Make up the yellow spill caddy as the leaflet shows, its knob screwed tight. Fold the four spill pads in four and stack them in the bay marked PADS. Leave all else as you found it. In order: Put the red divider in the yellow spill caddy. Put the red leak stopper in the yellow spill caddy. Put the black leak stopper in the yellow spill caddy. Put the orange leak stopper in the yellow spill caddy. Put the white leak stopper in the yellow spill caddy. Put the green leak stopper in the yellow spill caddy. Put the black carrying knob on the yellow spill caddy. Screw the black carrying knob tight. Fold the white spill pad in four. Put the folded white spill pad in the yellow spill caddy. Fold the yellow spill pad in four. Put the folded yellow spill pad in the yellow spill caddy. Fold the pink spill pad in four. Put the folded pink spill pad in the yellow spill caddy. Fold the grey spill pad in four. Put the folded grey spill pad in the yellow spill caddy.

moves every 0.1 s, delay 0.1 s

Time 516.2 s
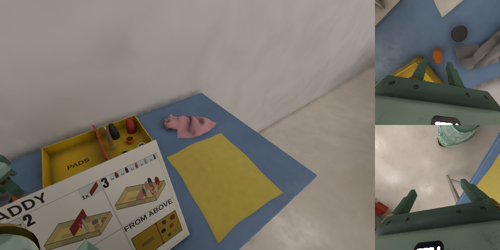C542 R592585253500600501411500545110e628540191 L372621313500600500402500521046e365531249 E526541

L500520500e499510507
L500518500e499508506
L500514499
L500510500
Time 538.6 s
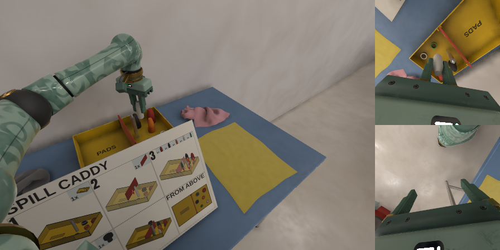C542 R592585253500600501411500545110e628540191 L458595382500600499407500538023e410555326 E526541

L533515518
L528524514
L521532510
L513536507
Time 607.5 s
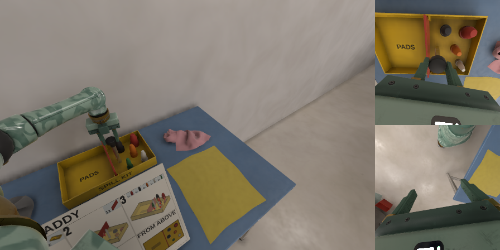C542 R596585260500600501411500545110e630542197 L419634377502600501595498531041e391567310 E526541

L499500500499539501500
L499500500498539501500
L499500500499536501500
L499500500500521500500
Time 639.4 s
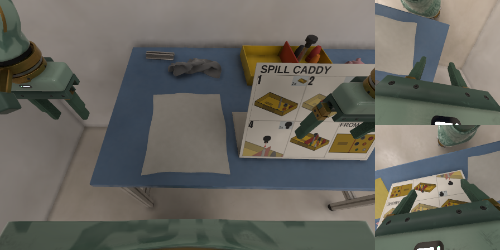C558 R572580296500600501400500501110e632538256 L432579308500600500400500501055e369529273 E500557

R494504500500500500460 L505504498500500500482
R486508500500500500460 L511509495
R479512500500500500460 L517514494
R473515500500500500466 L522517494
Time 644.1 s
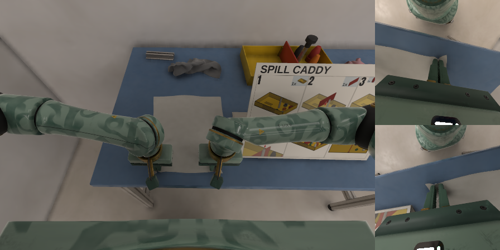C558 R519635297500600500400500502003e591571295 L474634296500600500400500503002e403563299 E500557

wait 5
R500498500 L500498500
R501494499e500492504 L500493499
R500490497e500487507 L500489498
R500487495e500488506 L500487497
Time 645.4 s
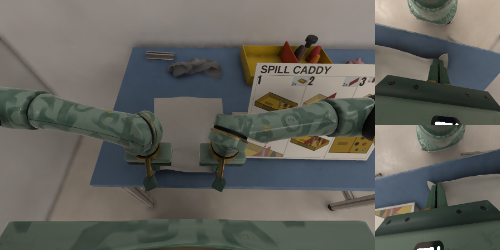C558 R519629295500600500400500502002e591566297 L474629295500600500400500503002e403559300 E500557

hold
hold
B497502500
B490507500
B480513500
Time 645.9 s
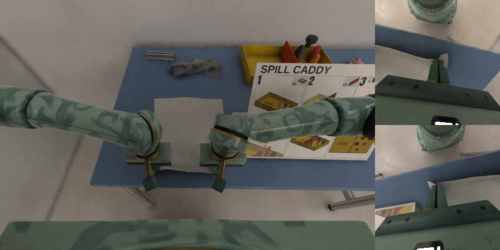C558 R519629294500600500400500502002e591565297 L473628294499600500400499503002e402559300 E500557

B471519500
B465523500
B463525500
B464524500
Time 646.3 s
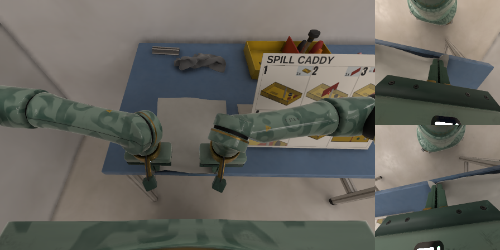C558 R519629294500600500400500502002e591565297 L474628294499600500400499503002e403559301 E500557

B468521500
B474517500
B484510500
hold
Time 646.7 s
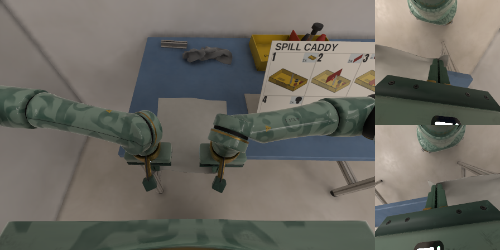C558 R519628294500600500400500502002e591565298 L474628294500600500400500503002e403559301 E500557

hold
hold
hold
hold
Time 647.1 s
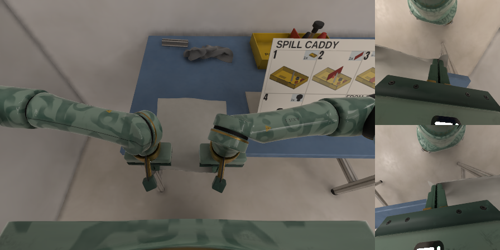C558 R519629294500600500400500502002e591565297 L473628294499600500400499503002e402559300 E500557

hold
hold
hold
hold
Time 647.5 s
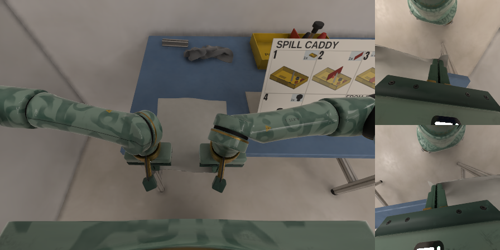C558 R519629294500600500400500502002e591565297 L474628294499600500400500503002e403559300 E500557

R500496503 L500496503
R501491508 L501491508
R502487513 L501487514
R502485517 L502484517
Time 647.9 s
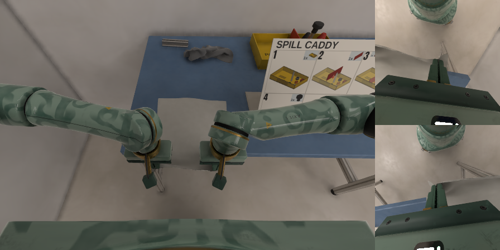C558 R519627296500600500400500502002e591564298 L474626296500600500400500503002e403557301 E500557

R502482520 L502481519
R502480521 L502480521
R502479521 L502479522
R502479521 L502479522
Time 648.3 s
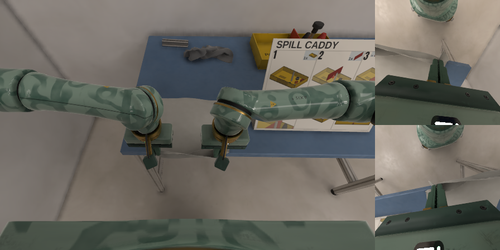C558 R520619304500600500400500502002e592558299 L475618304500600500400500503002e403551303 E500557

R502479521 L502479522
R502480522 L502480522
R503482523 L502481523
R503484524e498490503 L502484524
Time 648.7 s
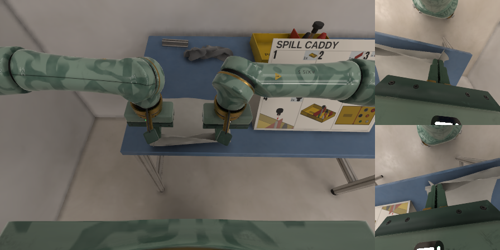C558 R521610313500600500400500502002e592551301 L476609314500600500400500503002e404545305 E500557

R502486523e497493503 L502487523
R502489522 L502489522
R502492518 L502491518
R501494512 L501494512
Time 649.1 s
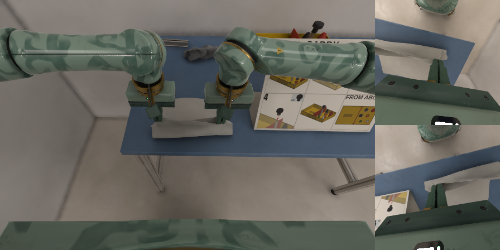C558 R522604322500600499400500502002e592547302 L477604323500600500400500503002e407541306 E500557

R500496506 L500497506
R500498502
hold
hold
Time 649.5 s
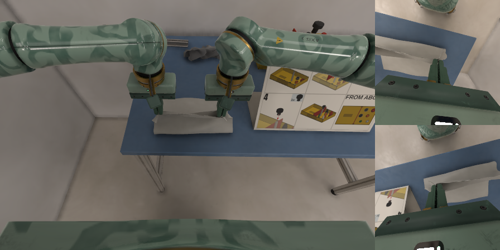C558 R523602327500600500400500502002e591545303 L477602328500600500400500503002e408540307 E500557

hold
hold
R500500499 L500500499
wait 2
R500499499
hold
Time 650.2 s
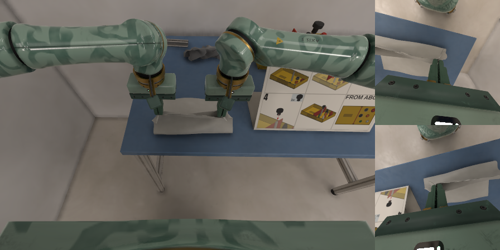C558 R523602327500600500400500502002e591545303 L477602327500600500400500503002e408540307 E500557

hold
R500500499 L500499498
R500500497 L500499497 B502501499
R500500496500499500500 L500500495500499500500 B504502497
R499500496 L500500495 B505503496
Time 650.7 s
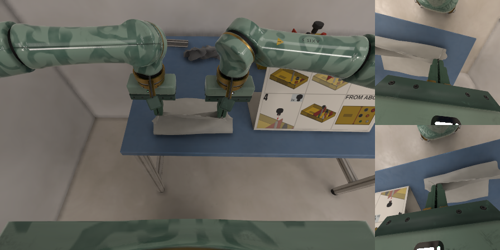C558 R523602326500600500400500502002e591545303 L477601327500600500400500503002e408540306 E500557

R500499494500499500500 L500500493500499500500 B506504496
R500499492500499500500 L500499491500499500500 B507504495
R500499492500499500500 L500499489 B509504493
R500500491500498500500 L500500488500499500500 B510505492
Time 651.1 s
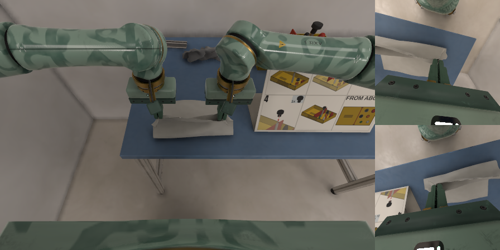C558 R523602324500600500400500501002e592545302 L477602323500600500400500501002e407539306 E500557

R500500491 L500500489500498500500 B511506492
R500500489500498500500 L500499487500498500500e498502499 B512506492
R500499488 L500499485500498500500 B513507491
R501499488500498500500 L501500485500498500500 B513507491
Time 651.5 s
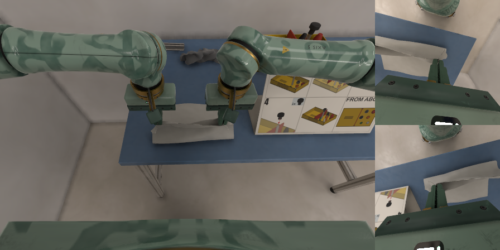C558 R523602319500600500400500498002e593546302 L477602318500600500400500499002e406539305 E500557

R500500488500498500500 L501500485500498500500 B514507490
R500500487500498500500 L501499484499498500500 B515507490
R501500486499498500500 L502499483499498500500 B514507490
R501499486499498500500 L502500483500498500500 B514508489
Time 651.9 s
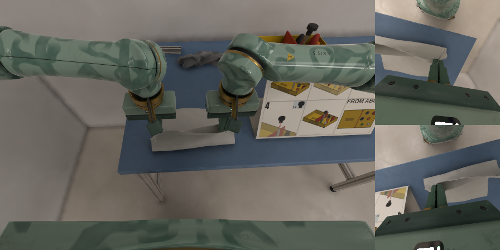C558 R523602315500600501400500495002e594546301 L477602312500600500400500496002e405539306 E500557

R501499486500498500500 L502500483500498500500 B515508489
R501500487500498500500 L501499484500498500500 B515507490
R502500488500498500500 L501499485500498500500 B514507490
R502500488500498500500 L502499485500498500500 B513507490
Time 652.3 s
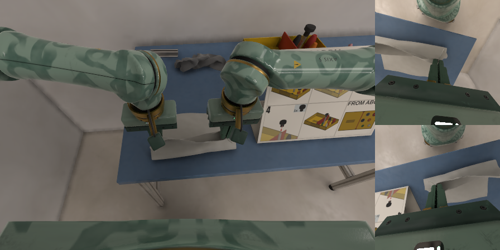C558 R523602308500600500400500492002e595546300 L478602304499600500400499492002e406537305 E500557

R501499488500498499500 L502500485499498500500 B512506491
R500499489500498499500e500503500 L502500486 B512506492
R501500491500498500500 L502499488500499500500 B511506492
R501500492 L501499489500498499500 B510505493
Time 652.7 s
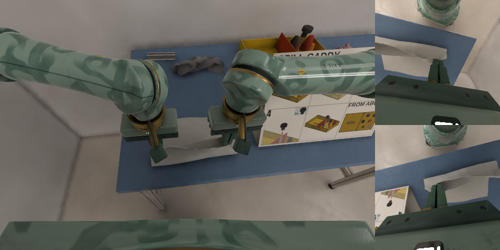C558 R523602304501600500401501489002e596546300 L478602298499600500401499490002e407536306 E500557

R501499491500499500500 L501500489 B509505494
R501499492 L501500491500499500500 B508504495
R500500494499499500500 L501500493 B506503496
R501500496 L502499495 B505502496
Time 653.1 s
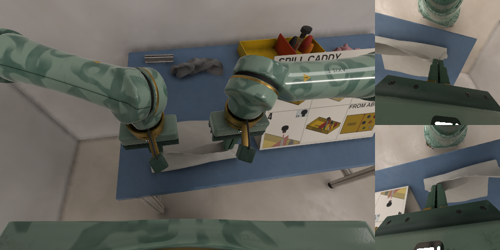C558 R524602300500600500401500487002e596547300 L479602294500600500401500488002e408536306 E500557

R501499497 L501499496 B503502497
R501499498 L500499497500499500500 B502501499
hold
R500500499
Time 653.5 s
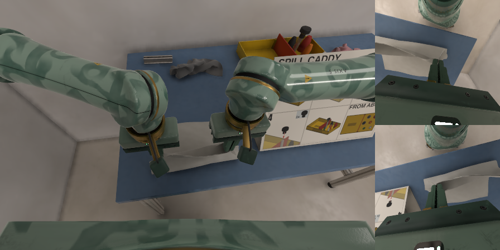C558 R524602300500600500401500487002e597547300 L479602293500600500401500487002e409535307 E500557

hold
hold
hold
hold
R500501504499501499500 L500502504499500499500
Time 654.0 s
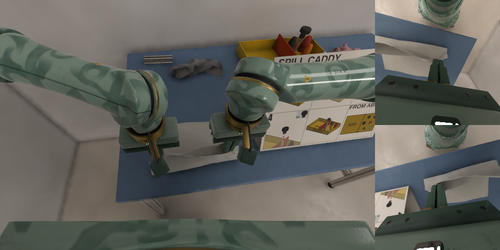C558 R524602299500600499401500487002e596547300 L479602293500600500401500487002e409535307 E500557

R500504508498501498500 L499504508497500498500
R499506513496502496500 L498506512496500497500
R498507516495503495500 L498507516495501496500
R498508519495503495500 L498508519494501496500
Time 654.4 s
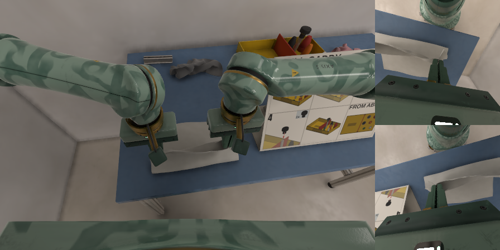C558 R524604303504600496401503489002e594547301 L479603296502600496401502487002e406538306 E500557

R499509520495503495500 L498510520493501496500
R499509521494503495500 L498511521493501495500
R498510521494503495500 L498511521494500495500
R498512519495503495500 L498512520495500496500
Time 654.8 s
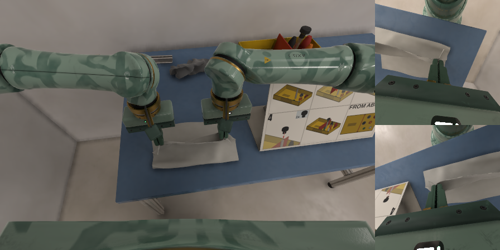C558 R523609313512598485401511493002e588547304 L478608306510598484401508488002e402544304 E500557

R499514518497502495500 L499514518495500497500
R499515517497502496500 L499516517496500497500
R498516517497502497500 L498517517496501497500
R498517517497501497500 L498517517496501497500
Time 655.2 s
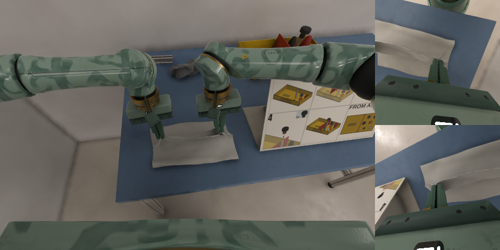C558 R523615321518596478402517496002e580548307 L478614314515596476402512488002e402550303 E500557

R499517517497501496500 L498517516496500497500
R499517516497502496500 L498517516497500497500
R498516516498502497500 L498517516497500497500
R499515516498501497500 L499516515497500498500
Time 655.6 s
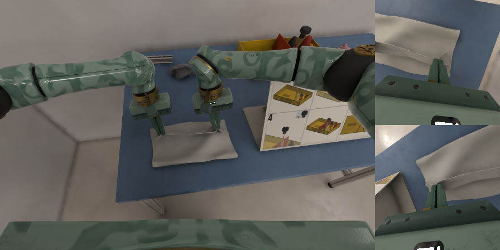C558 R522623328522593472403522497002e571550308 L478622322519594470402516488002e405556302 E500557

R499514514498501497500 L499514513497501498500
R499511510498501498500 L499512510498500498500
R499507507499501498500 L500508507499500499500
R500504504 L500504503
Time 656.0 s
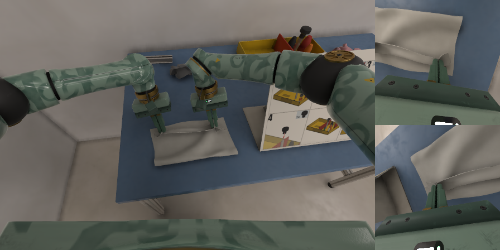C558 R522628334525591468403526498002e562553309 L477628328522591466403518487002e409560303 E500557

R500501501 L500501501
hold
hold
hold
hold
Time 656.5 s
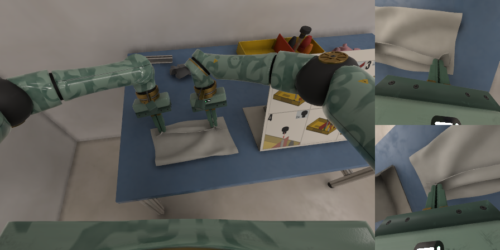C558 R522629335526591468404527498002e560554309 L477629328522591466402518487002e410561303 E500557

R500500501 L500499500
L500499501
hold
hold
hold
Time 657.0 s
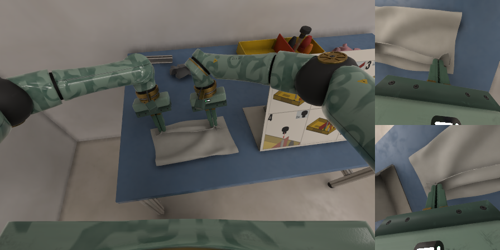C558 R522629335526591469404527498002e560554309 L477628329522592466402518487002e410561303 E500557

R501498497 L500498495
R501496495 L500496490
R501495494e506501500 L499496489
R500496495 L499496490
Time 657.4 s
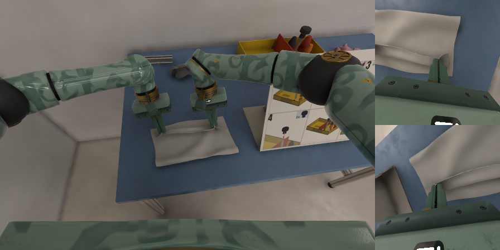C558 R522628334526591469404527498002e561553309 L477627326522592466402518487002e409560303 E500557

R501498497 L500498493
R501499499
hold
L499499500
R500500499500500500531 L499499500500500499531
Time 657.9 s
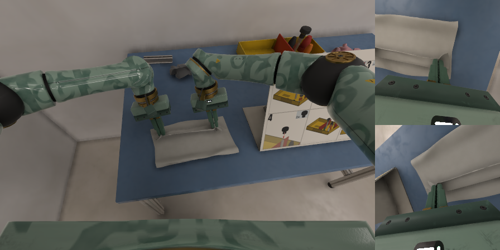C558 R522627333526591469404527498002e563554309 L477627324522592466402518487002e407560302 E500557

hold
L500500499
R500499500
R500498500 L500499500
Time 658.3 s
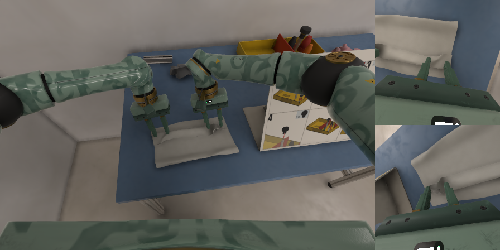C558 R522627333526591469404527498033e563554309 L477627324522591466403519487033e406560302 E500557

R499495501 L500494502
R499489503 L500489504
R499481506 L500481506
R499474508 L499474507
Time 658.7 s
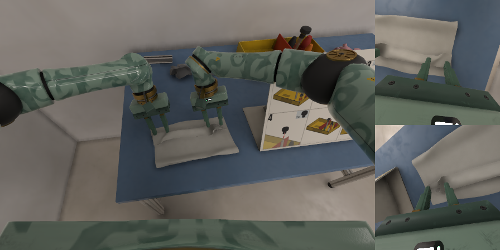C558 R522625334526591469404527498033e563552309 L477625325522591466403519487033e406559302 E500557

R499469507 L499469507
R500469505 L500469505
R500481502 L500480502
R500493500
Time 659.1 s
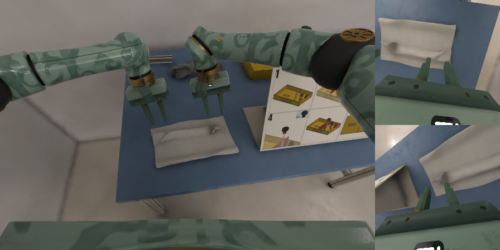C558 R522613337526591469404527498033e563544310 L477612328522591466403519487033e406552304 E500557

hold
hold
R500500497501502500506 L500499498501503501514
R501500495503506501500 L501499496503506501500
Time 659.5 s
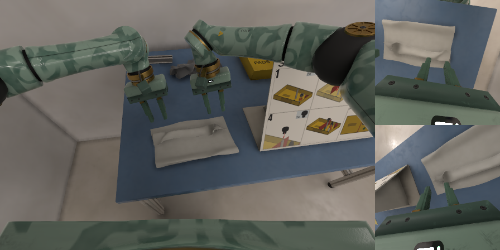C558 R522611337526591469404527498033e563543310 L476611328522591466403519487033e406551304 E500557

R502500494505509502500 L501500494504509500500
R502501493506511502500 L501501493505512500500e500504499
R501501491506512502500 L501501492507514501500e500504499
R502501490507513502500e522511495 L501501492507515501500
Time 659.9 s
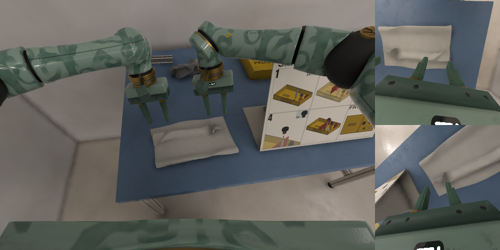C558 R522611335520594472404524512039e569544310 L477611326517593469402519501047e406551304 E500557

R503500491507514502500e522512494 L501500492507515501500
R503501491507514502500 L501500491508516501500
R502501491507514502500 L501501492508515501500
R502501490507514502500 L501501492507515501500
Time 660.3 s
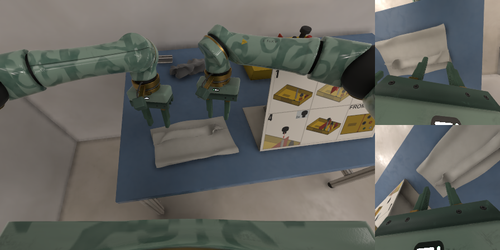C558 R523612331513597478407520531039e579549307 L477611323511596475404516523047e406552304 E500557

R502500490507514502500 L502500491507516502500
R502500491507514502500 L502500491507516502500
R502501491507514502500 L502500492507515501500
R502501491507514502500 L502501492507515501500
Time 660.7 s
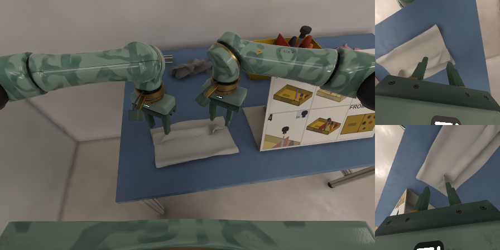C558 R524612327506599488417511555039e587552303 L477612319503599486414510549047e406552304 E500557

R503501491507514502500 L501500492507515501500
R503501491507514502500 L502500492507515501500
R504504490505515501500 L502503491506516501500
R505507490502515501500 L503505489504516500500
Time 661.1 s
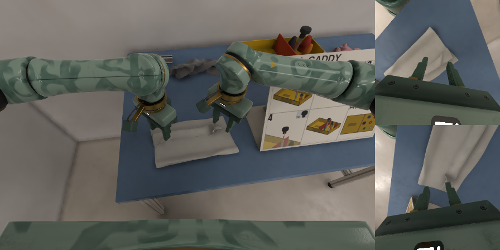C558 R525613323501600498431502572039e593556300 L478612315500600497427502569047e406552304 E500557

R506509489500515500500 L503508487501516500500
R506509489500516500500e506513491 L504510486500517500500
R506509489500516500500e506514491 L504510486500518500500e503514497
R506509488500516500500 L504510485500517500500e503514497
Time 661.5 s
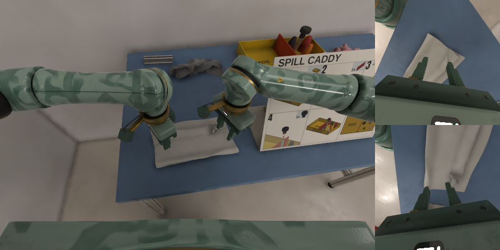C558 R527617319500600500450500586039e596561296 L479616310500600500447500585047e407556303 E500557

R506509488500516499500 L504510486500517500500e503512497
R505509488500516500500e506506493 L504509486500517500500e503511497
R505510490500514500500e506502494 L503510487500515500500
R505511491500511500500e505503495 L503511489500512500500
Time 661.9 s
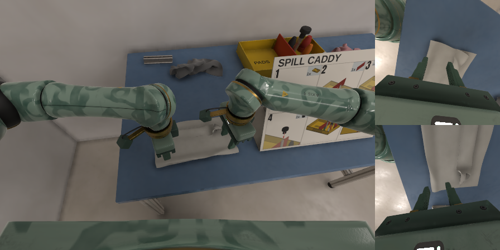C558 R530621314500600500472500596039e599565292 L481620304500600500471500596047e408562302 E500557

R503511495500507500500e502506495 L502512493500508500500
R501512497 L501512497
R500507499 L500508499
hold
